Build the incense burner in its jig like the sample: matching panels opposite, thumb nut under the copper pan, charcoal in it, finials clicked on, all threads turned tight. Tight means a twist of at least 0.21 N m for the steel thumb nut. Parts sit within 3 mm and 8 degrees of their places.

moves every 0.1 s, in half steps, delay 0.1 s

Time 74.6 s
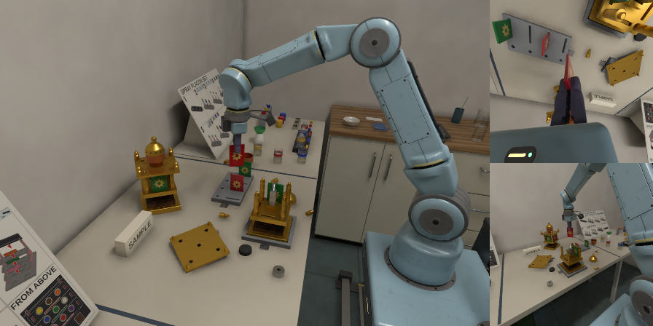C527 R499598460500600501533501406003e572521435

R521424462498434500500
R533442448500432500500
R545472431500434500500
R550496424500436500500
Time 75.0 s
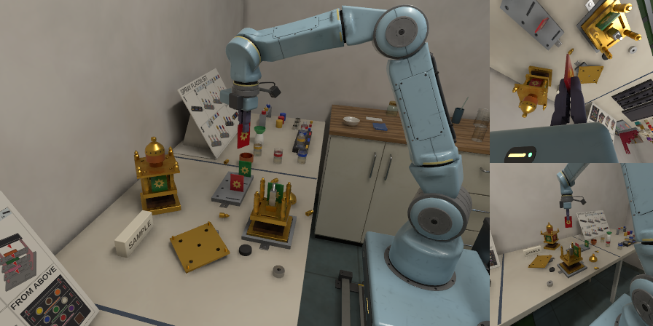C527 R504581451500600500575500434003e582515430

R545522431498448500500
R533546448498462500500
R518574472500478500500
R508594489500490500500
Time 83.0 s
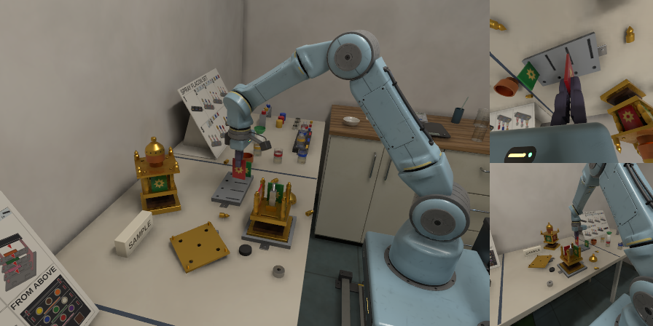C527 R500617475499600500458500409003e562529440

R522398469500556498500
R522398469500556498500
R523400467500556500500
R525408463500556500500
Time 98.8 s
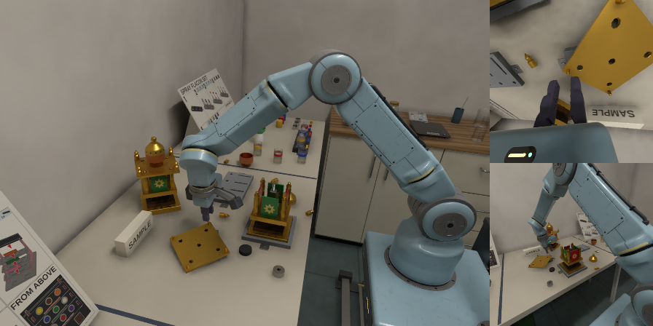C527 R480633424504599516473517405019e545536417

R503532504500500500494
R503524506
R501514506500500500493
R501506504
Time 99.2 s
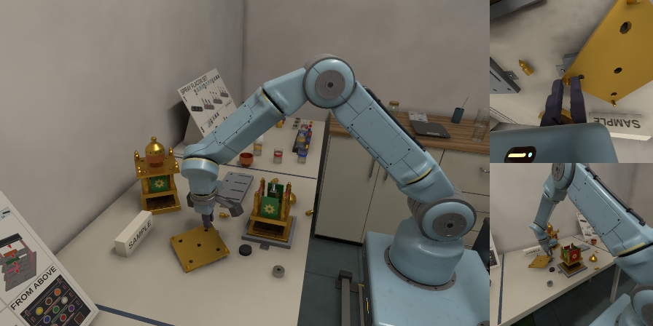C527 R481639425504599516473517405011e543539418

R501502504
hold
hold
R500500500500500500489
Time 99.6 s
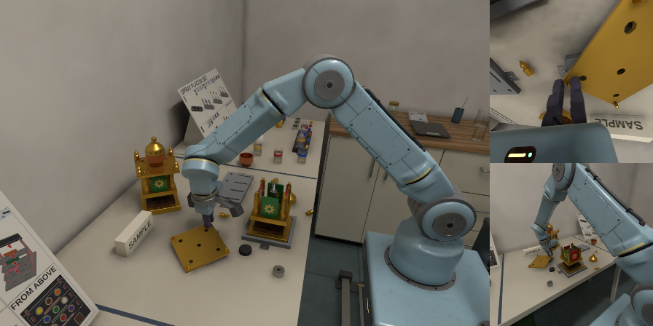C527 R481639426504599516473517405011e543539418

hold
hold
hold
hold
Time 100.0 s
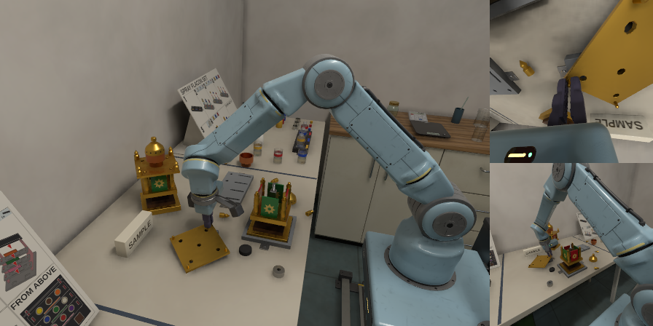C527 R481639426504599516473517405005e543539418

hold
R500492500
R502478500
R507454505498492500500
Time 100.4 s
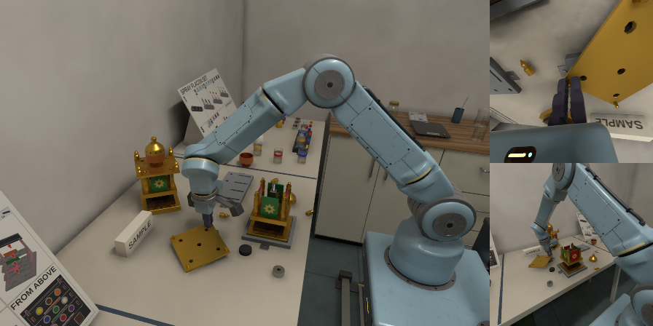C527 R481638426505599516473517405005e543539418

R515430510496482499500
R524410515492474499500
R532400520488466496500
R539398525488460496500
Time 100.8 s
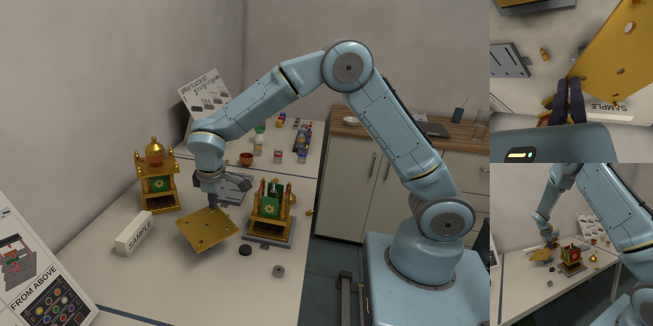C527 R485622428503599513488513402005e552531420

R543404526488458498500
R554422533488458498500
R567446543488458498500
R578480553490460499500
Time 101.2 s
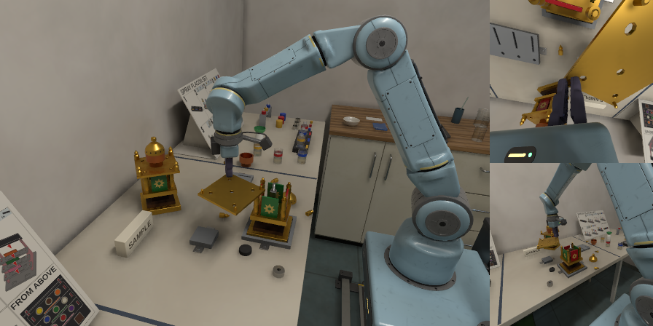C527 R496604436502600506520505402005e567521425

R582502555490462499500
R573514546492468501500
R554518535494476501500
R530516518496486499500
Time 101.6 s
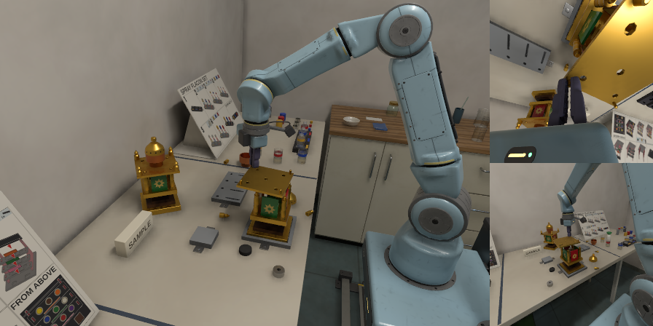C527 R512604446501600500545500411005e581515429

R511510508
R502504500
R500500500498500500500
hold
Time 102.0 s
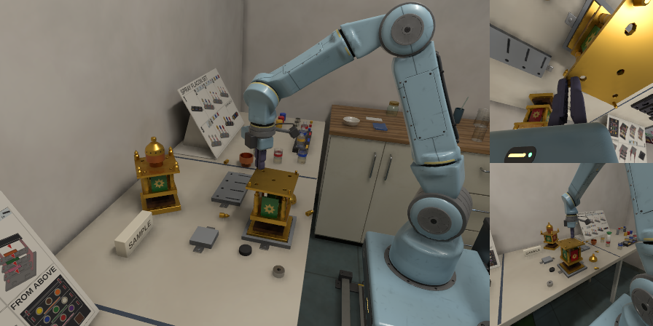C527 R515606448501600499549499413005e583515430

hold
R500500500
R500502500500498498500
R498504500500496498500
R498506500
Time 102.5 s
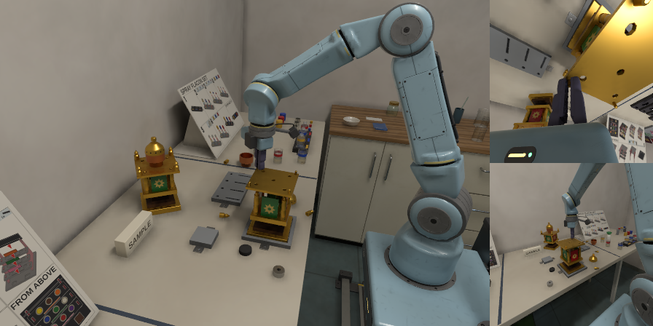C527 R515607448501600499550499413005e582515431

R498510500
R500510500e499504510
R500512500
R502514500
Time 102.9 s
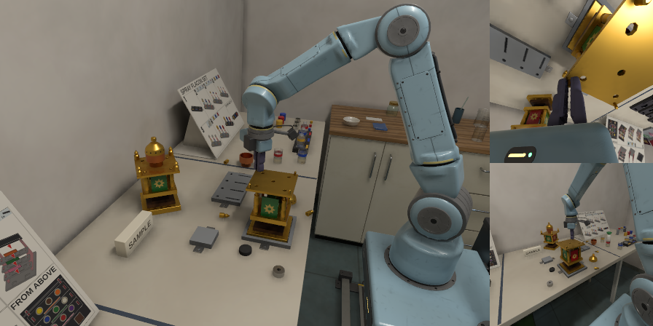C527 R514608448502600499551498414005e581516432

R500516498
R500516498
R500498500500500500500
hold
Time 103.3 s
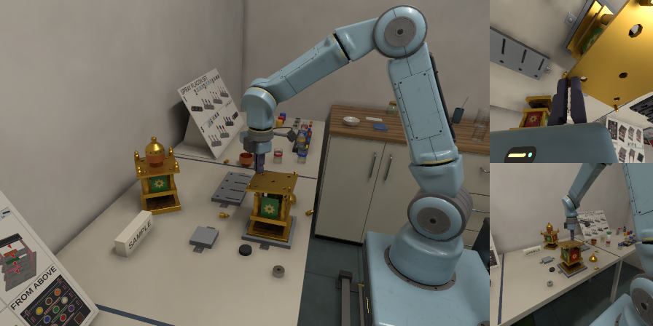C527 R514610448502600497551497414006e581517433

hold
hold
hold
hold
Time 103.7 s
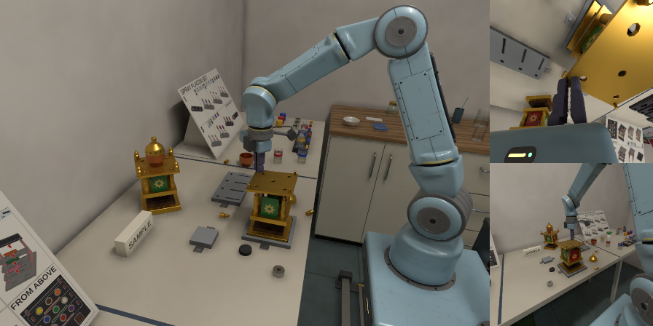C527 R514609448502600497551496414005e581516433

R502504500504500501500
R502506500
R500510498504498503500
R500514498
R500514498
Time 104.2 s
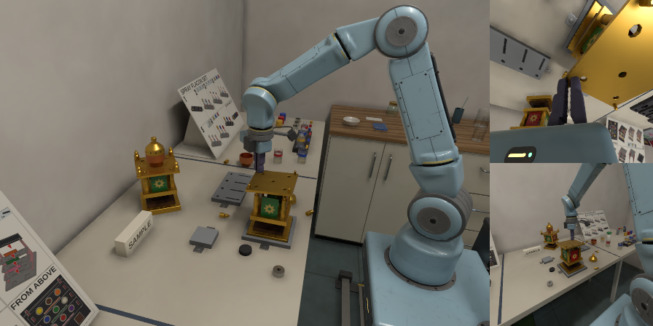C527 R514609448502600499551498414005e581516433

R502518498
R502520498504498503500
R502518498
R502516498
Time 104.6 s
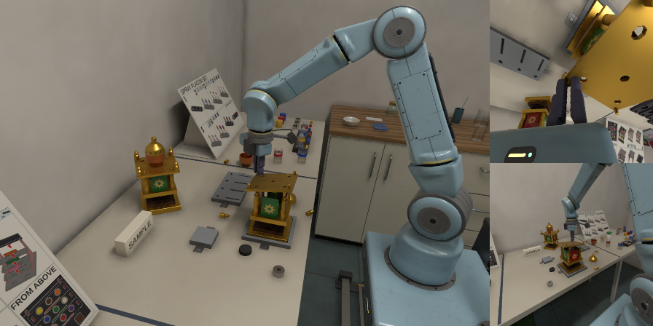C527 R514611448502600498552498414007e580517433

R502516498504500501500
R500512498
R500510498
hold
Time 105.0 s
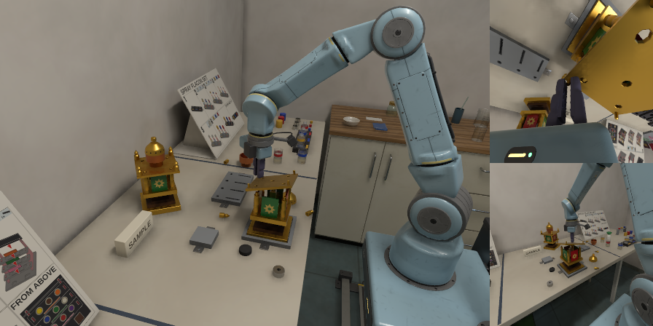C527 R514613448502600499552499415007e580517433

hold
R502506500
R502502500
R502496498
R500488498
R500482498
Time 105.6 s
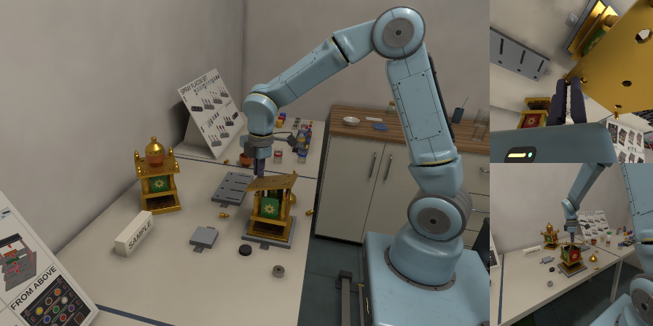C527 R514613448501600500552499415007e580517433

R500482500
R500484500
R500490500500500500500
hold
